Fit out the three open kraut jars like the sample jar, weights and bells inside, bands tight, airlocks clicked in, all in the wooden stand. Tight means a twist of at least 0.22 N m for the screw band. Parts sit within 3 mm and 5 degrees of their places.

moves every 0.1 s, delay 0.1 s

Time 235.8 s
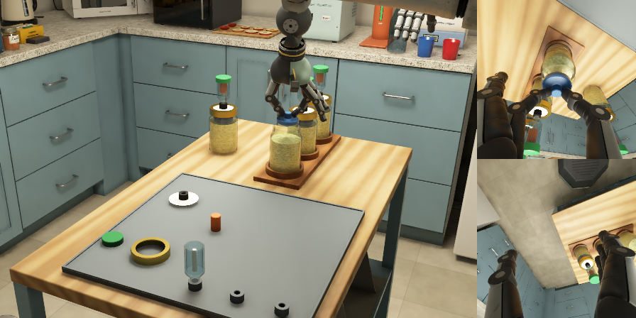C524 R616575621500600499432500426126t500425645i523574647m500574647r477574647e687480606 L530615574502597524400500506013t500517645i523418643m500485647r477410639e522523486

L498499498
L499499498
hold
hold
L501501498
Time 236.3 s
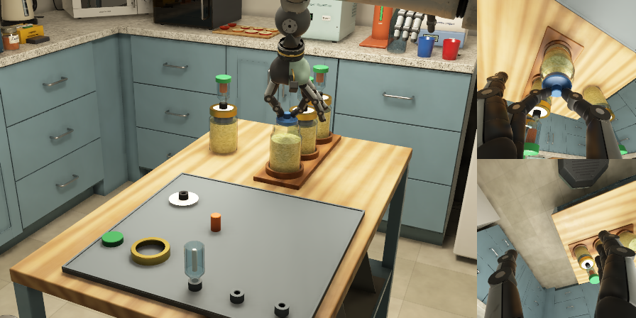C524 R616575621501600499432500426126t500425645i523574647m500574647r477574647e687480606 L529615574502597524400500506013t500517645i523418643m500485647r477410639e522523485

L500504498
L500507498499500500500
L500508498
L501509498
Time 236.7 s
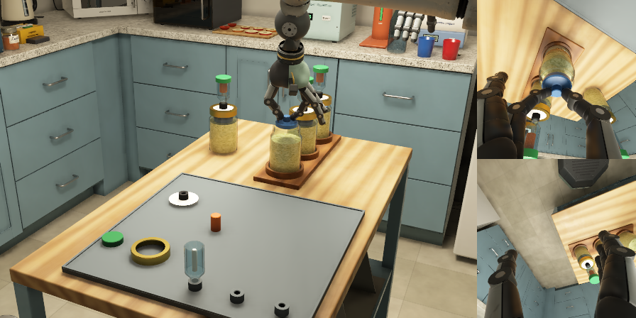C524 R616575621501600499432500426126t500425645i523574647m500574647r477574647e687480606 L529617574502597523400501506013t500517645i523418643m500485647r477410639e522524486

L501510499
L501509499
L500507498
L500504498
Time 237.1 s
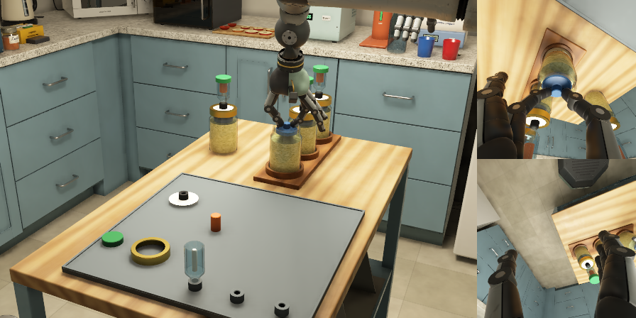C524 R616575621501600499432500426126t500425645i523574647m500574647r477574647e687480606 L529621574502597523400501506013t500517645i523418643m500485647r477410639e522526487

L500503498
hold
hold
hold
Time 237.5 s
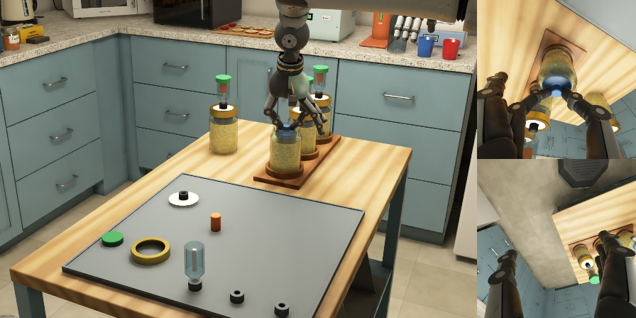C524 R616575621501600499432500426126t500425645i523574647m500574647r477574647e687480606 L529623574502597523400501506013t500517645i523418643m500485647r477410639e522528487

Lt500497499m500505498r500499500
Lt500501500m500501500
Lm500499500
Lt500501500r500500501
Lt500501500m500499500r500502501
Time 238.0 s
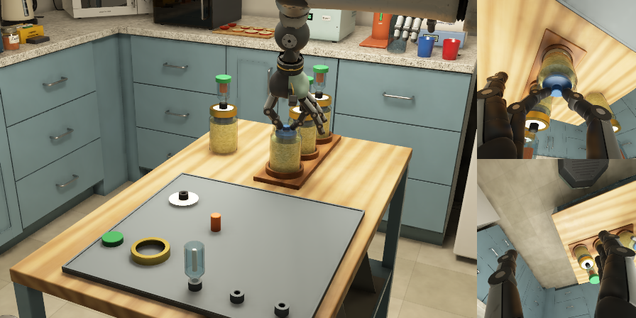C524 R616575621500600499432500426126t500425645i523574647m500574647r477574647e687480606 L529623574502597523400501506016t500518645i523418643m500484647r477410639e522527487

Lt500501500m500499500r500501501
Lt500503500i500490494m500496500r500494496
Li500485491r500488491
Li500485490r500490493
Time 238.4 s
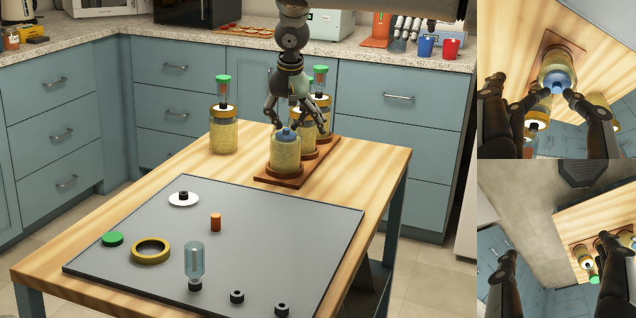C524 R616575621500600499432500426126t500425645i523574647m500574647r477574647e687480606 L529623574502597523400501506020t500520645i523413640m500482647r477409639e522527487

Li500490493r500495496
Lr500495496
hold
L501496499t500501500r500497497
